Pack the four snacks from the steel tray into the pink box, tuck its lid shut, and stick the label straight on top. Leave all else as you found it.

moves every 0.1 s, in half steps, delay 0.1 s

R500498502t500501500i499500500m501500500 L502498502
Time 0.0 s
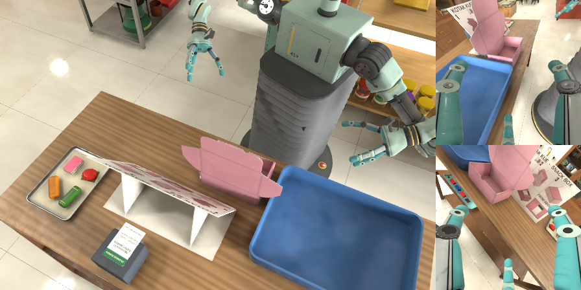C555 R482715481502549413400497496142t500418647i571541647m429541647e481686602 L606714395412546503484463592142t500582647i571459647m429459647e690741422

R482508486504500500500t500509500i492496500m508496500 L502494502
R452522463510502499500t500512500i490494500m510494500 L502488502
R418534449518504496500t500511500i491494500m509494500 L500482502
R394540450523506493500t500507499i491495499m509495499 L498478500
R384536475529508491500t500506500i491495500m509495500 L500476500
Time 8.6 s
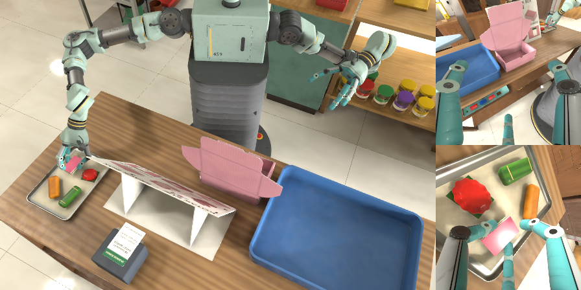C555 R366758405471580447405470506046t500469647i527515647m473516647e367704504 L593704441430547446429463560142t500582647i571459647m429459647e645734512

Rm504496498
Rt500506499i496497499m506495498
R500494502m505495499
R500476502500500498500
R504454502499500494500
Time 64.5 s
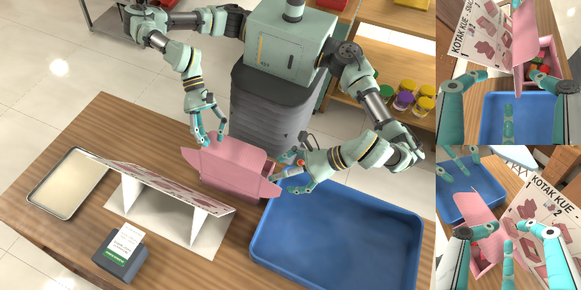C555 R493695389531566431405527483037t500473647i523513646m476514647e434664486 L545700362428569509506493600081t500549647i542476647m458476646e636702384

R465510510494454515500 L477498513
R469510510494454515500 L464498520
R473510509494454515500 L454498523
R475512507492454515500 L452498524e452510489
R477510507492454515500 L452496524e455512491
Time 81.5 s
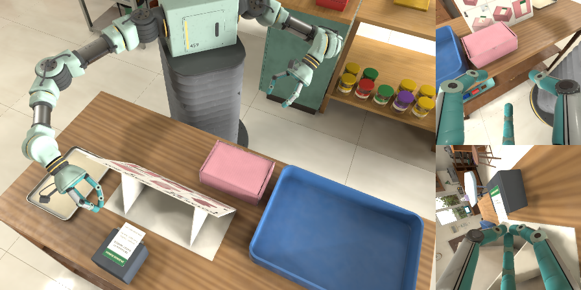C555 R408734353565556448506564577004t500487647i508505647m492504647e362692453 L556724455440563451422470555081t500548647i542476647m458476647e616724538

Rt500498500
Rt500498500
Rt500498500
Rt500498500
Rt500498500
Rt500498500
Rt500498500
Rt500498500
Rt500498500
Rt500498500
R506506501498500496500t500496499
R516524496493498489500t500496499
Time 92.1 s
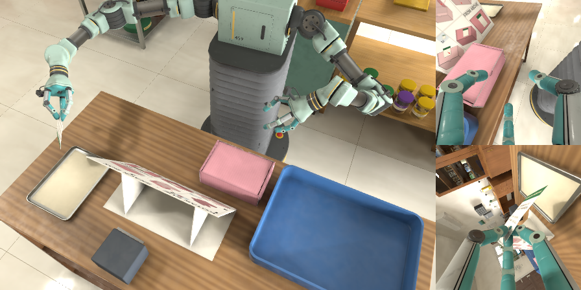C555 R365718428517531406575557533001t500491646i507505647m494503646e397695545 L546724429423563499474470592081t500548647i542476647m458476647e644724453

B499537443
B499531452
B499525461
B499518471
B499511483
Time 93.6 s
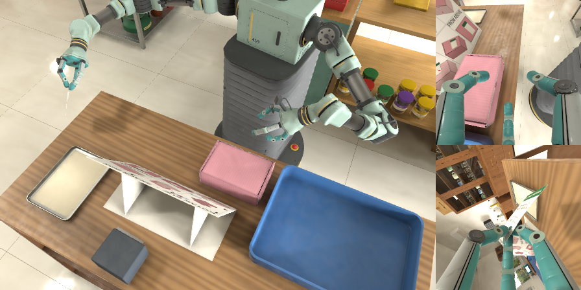C555 R365718465495532405581557514001t500491646i507505647m494503646e419694569 L538724421425564519495467594070t500542647i537478647m462478647e639724424

R598490445510486501500 L493508457525478493500t500487500i489506500m511506500
R614492439512484501500 L491506459525478493500t500487500i489507500m511506500
R622490436514482500500 L491506459525478493500t500487500i489507500m511506500
R628490435514480500500 L491508459525480491500i489507500m511506500
R628490435514478500500 L493508458523480491500t500494500i495503500m505503500
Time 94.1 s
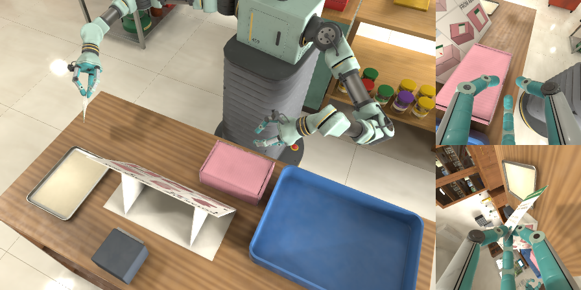C555 R384717454503538408579556526001t500491646i507505647m494503646e419690569 L536726412425564519480451585031t500522647i521488647m478487647e636724423

R630490437514478500500e499462454 L493508458523480493500t500496499i495503499m505503499
R630490437512476499500e500460446 L493506458523480493500t500496498i495503498m504502498
R630490439512476499500e501462439 L491506459525478493500t500493497i491505496m508505496
R630490439512476499500 L491506459525478493500t500499500i499501500m501501500
R632492441510474497500 L491508459525478493500t500498499i497502498m503502498
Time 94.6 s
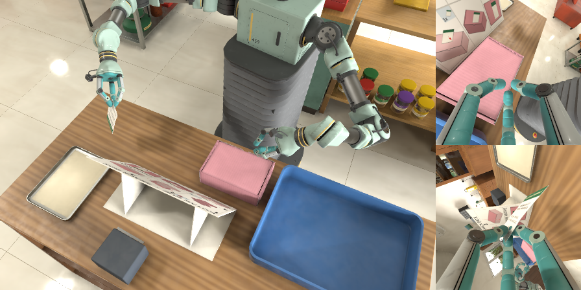C555 R410716441517547413574553543001t500491646i507505647m494503646e419682560 L534728403426564520466438571010t500512645i511494645m488493645e632724421

R630490441508474497500 L491508459525480493500t500503502i503498502m498499502
R630492441506474495500 L493508458525480491500
R630490441504474496500 L492508461525480491500
R630492441503474494500 L492506461523480491500
R630492443501472494500 L492508461523478493500t500501500
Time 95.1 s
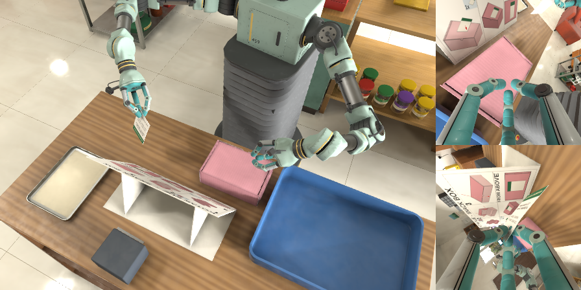C555 R437715429533551420566548558001t500491646i507505647m494503646e420678546 L532730394427564521453429553012t500514647i512493646m487493646e627724418

R630492441499472494500 L492506461523480493500
R630492441495474493500 L492508461525480493500
R630494441493474493500 L491506459523480493500
R628496441493474491500 L491506459523480491500
R628498439493474491500 L492506463521480492500e463494490
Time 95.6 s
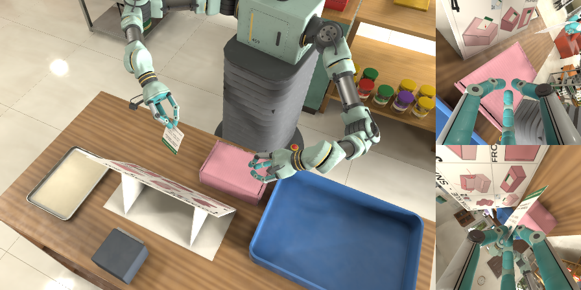C555 R461714418548549427557546568001t500491646i507505647m494503646e424679529 L530732387427564522444424534013t500515647i512493647m487493646e621722416

R626500439491476491500 L495502474515486494500
R624500440491478491500
R614502443491480491500
R603504450491482493500
R584504458493484495500
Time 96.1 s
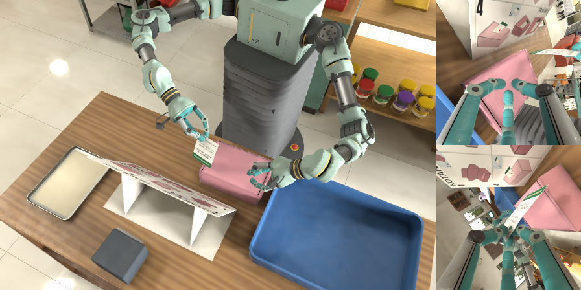C555 R490714404564541436546547576001t500491646i507505647m494503646e433686510 L529733380427564523438423519013t500515647i512493647m487493646e617721415

R569504466493488495500
R553502472496490496500
R544502477496492496500
R528500485
hold
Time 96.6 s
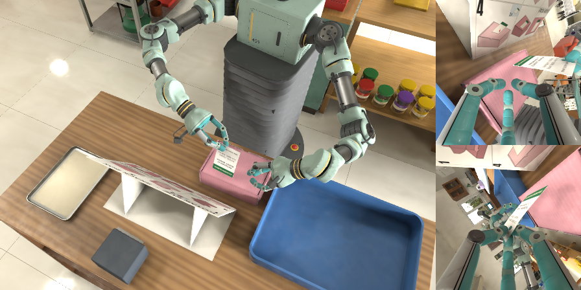C555 R505716396571537440540548578001t500491646i507505647m494503646e442692499 L529733380427564522438424519013t500515647i512493647m487493646e617721415

hold
R500498504
hold
hold
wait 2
R497498506
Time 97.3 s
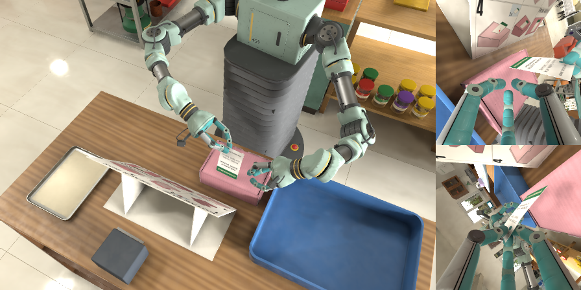C555 R507716395572536441540548578001t500491646i507505647m494503646e443693498 L529733380427564522438424519013t500515647i512493647m487493646e617721415

hold
hold
hold
hold
R500508504494496499500
R503522506490494497500
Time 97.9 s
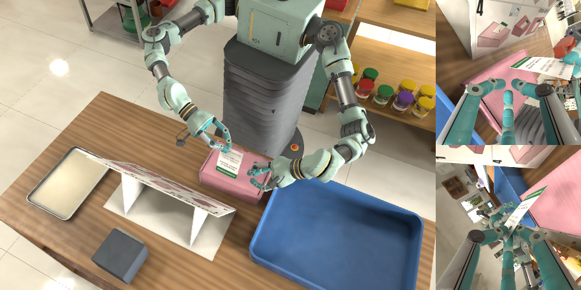C555 R506716395572536441540548578001t500491646i507505647m494503646e443693498 L529733380427564522438424519013t500515647i512493647m487493646e617721415

R503532508490494497500
R503532510 L498498502
R506528517496498498500
R511522525
R516522532
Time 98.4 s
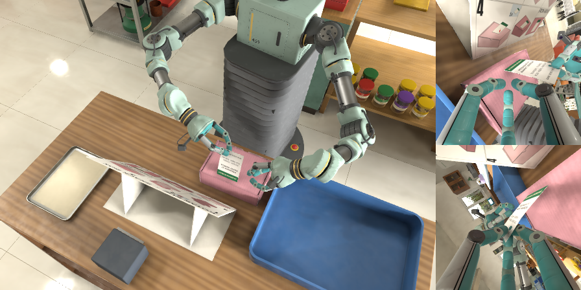C555 R507722397575532441538552577001t500491646i507505647m494503646e443701499 L529733380427564522438424519013t500515647i512493647m487493646e617721415

R516524538 L498496504
R517530540 L489498509500502500500
R516534538 L476500515498504500500
R514540535 L460504523498508498500
R511542529 L451504528498510498500
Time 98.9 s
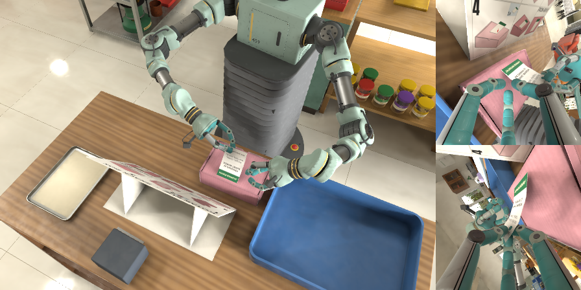C555 R510728403575532441538552576001t500491646i507505647m494503646e440704503 L527734381427564523439424520013t500515647i512493647m487493646e616722415

R511542523 L445506530498512498500
R506536517 L443506533496512498500
R506530513 L443506531496512498500
R503520510 L445506530496512498500
L453508527498510498500
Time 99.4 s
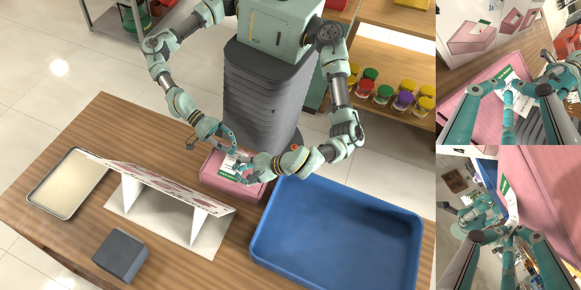C555 R512736407575531441538552576001t500491646i507505647m494503646e439709506 L517735386430566527440425526013t500515647i512493647m487493646e608722414

L464510522498508498500
L479516514
L491520507
hold
hold
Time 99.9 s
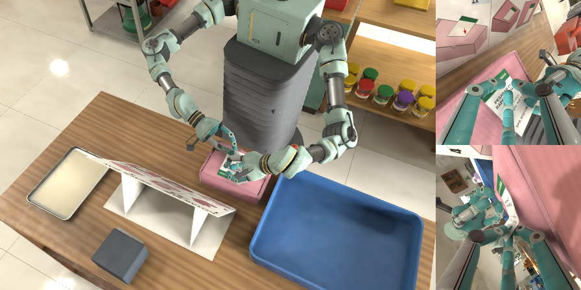C555 R512738407575531441538552576001t500491646i507505647m494503646e439711506 L510738390432567530440426530013t500515647i512493647m487493646e602723414

hold
hold
L500504502
L500510502
L498516502
L498514502
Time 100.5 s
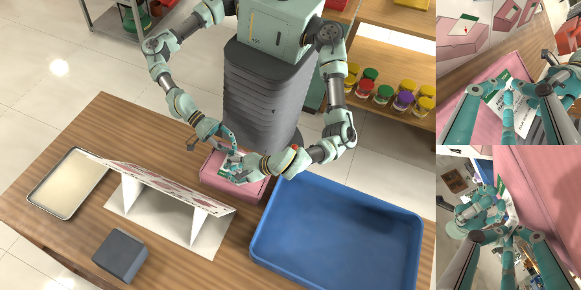C555 R512738407575531441538552576001t500491646i507505647m494503646e439710506 L510740389432567530440426530013t500515647i512493647m487493646e602723414

hold
L500506504
Lm500497501
hold
hold
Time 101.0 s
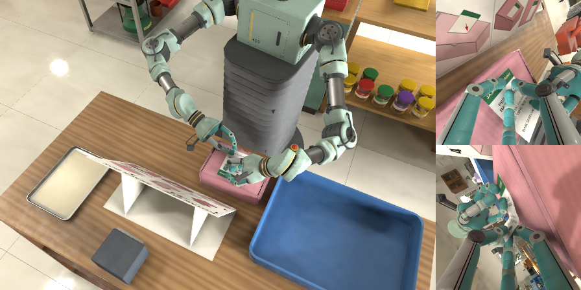C555 R512738407575532441538552576001t500491646i507505648m494503646e439711506 L510742389432567530440426530012t500515647i512494646m488495646e602724414

Rt500496500i500497499 Li501497501m499495502
hold
Rt500496500i501496499 Lm499494502
Rt500496500i499499499 L498504502i500496501
Rt500496499i499500499 Lm498493502
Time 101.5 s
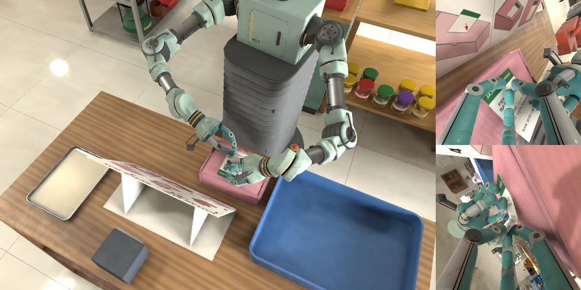C555 R512738407575532441538552577003t500487646i508503647m494501645e439711506 L510742390432567530440426530012t500515647i513494646m488495646e602724414

Rt500496500i499501500
Rt500495500i499501500 Lm498493502
Rt500494501 Li501496501m498493502
Lm498492502
Rt500498500
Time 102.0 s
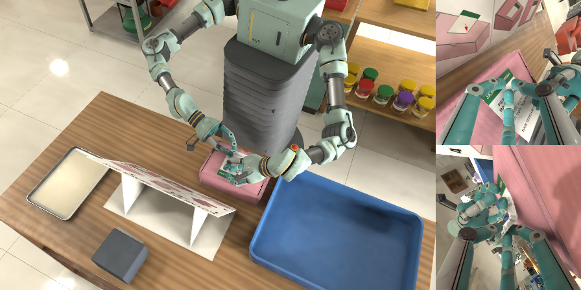C555 R512738407575532441538552576008t500479646i508504647m494501645e439711506 L510742390432567530441425530012t500515647i512493646m488494646e602724414

Li501496501m497492502
hold
Li501496501m497492502
Lm497491502
R501498506e500492496
R503498508e498494500 Li502496501
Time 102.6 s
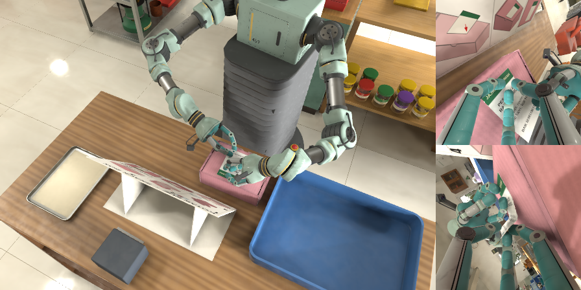C555 R512738407575532441538552576009t500477646i508504647m494501645e439711506 L510742390432567530441425530012t500515647i512493646m488494646e602724414

R506496513i498500499
R508496517 Lm497491502
R511494525i497500499
R514492531i496501499 L502506504
R514490537i495501498 L503506508
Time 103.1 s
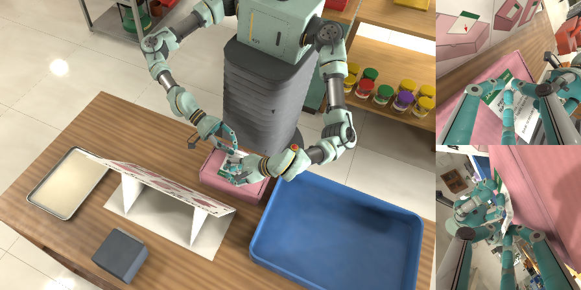C555 R513738410575532441538552577008t500477646i508504647m495501645e438709507 L510742389432567530441425530013t500515647i512492646m487493646e602724414

R512490539i497500499 L505506511
R508488539i500499499 L508506517e503516508
R501484540i500499500 L511506525
R487474542i500499500 L516506532m494492503
R469466546 L518508538
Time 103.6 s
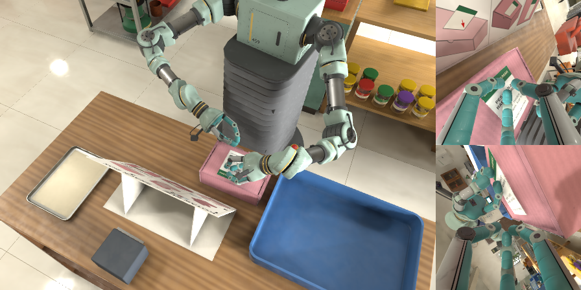C555 R515736417575531441538552576009t500477646i507505647m494500645e435705510 L511741391432567530441425530013t500515647i514492647m490492645e603726415

R457458545 L519508542i499497501m492493504
R448456540 L519508544
R446458534 L521508546m491492505
R449464528 L521508546m491492505
R456470523 L521506542i499497501
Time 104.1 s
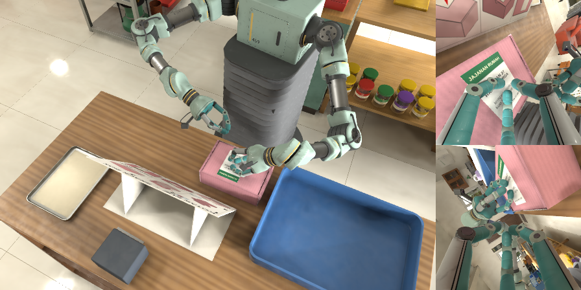C555 R505728425575532441538552576009t500477646i508504647m494500645e428700520 L515742399432567530441425530014t500515647i514493647m488492646e609729417

R468478520 L516508536i499497500m492493504
R479484514 L513506529
L508506521i499497500
R496494504 L506506513
Lm493493503
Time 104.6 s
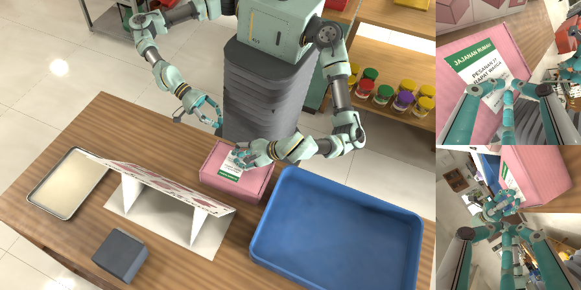C555 R500725428575532441538552576009t500477646i508504647m494500645e426699526 L517742405432567530441425530014t500515647i513492647m487492647e614731419

L503506506
hold
R500498502
Li499497500
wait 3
R502498500
Lm494492503
hold
hold
L502484504i500497501
L502466504
L502462504i500498501
